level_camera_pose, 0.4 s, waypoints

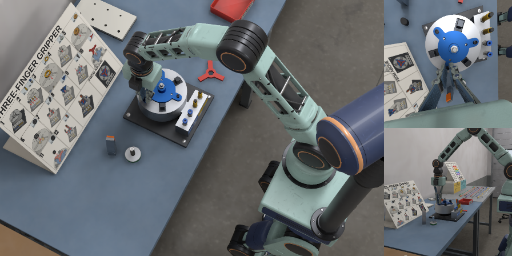R -122 1720 839, 0 100 1, 89 0 -46, 9. Base. Camera 1849, 1 92 39, 100 -1 0
R469930460500600501589500454009 B500500500

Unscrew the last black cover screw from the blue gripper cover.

R469930460500600500592500539000
